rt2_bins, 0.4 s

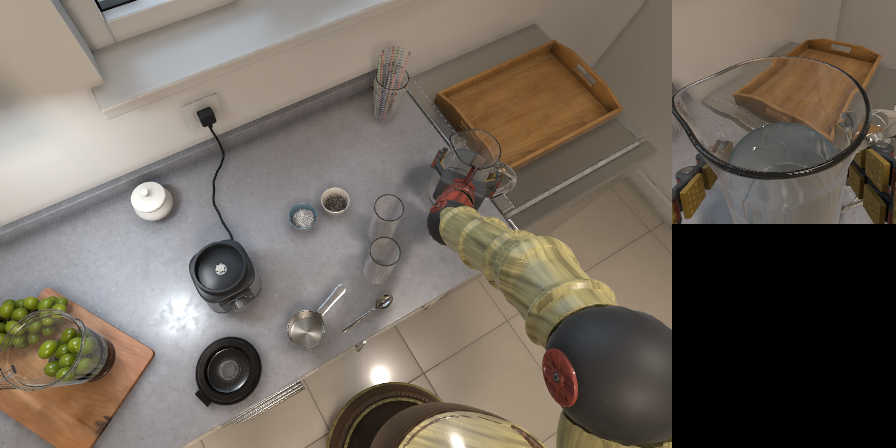R 154 -684 139, -16 -84 -51, -98 18 1, 105. Camera 339 -102 964, 7 -39 -92, -96 -27 4

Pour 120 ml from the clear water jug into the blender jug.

0 127 131 184 128 128 128 70
